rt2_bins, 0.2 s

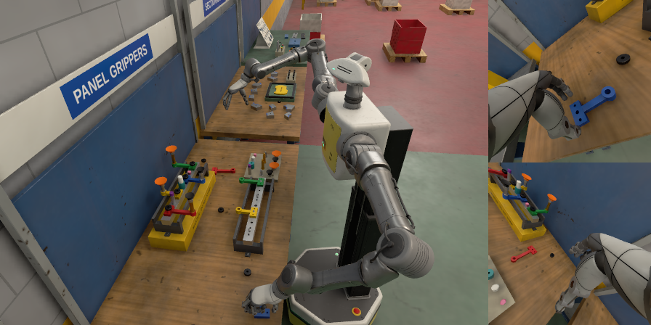R 501 -550 333, 0 0 -100, 98 20 0, 104, tips 9 -10 133, 25 112 135, 7 113 135, -11 113 131. L 460 504 44, 0 0 -100, -100 9 0, 67, tips 12 -9 134, 26 -93 135, 7 -92 135, -11 -44 71. Base. Camera 500 1125 1134, -1 -81 -58, -100 5 -5

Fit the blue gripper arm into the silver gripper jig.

0 128 128 128 128 128 128 0 128 128 128 128 128 128 128 128 128 128 128 128 128 128 115 128 128 128 90 128 128 128 128 128 128 128 128 128 128 128 128 128 128 128
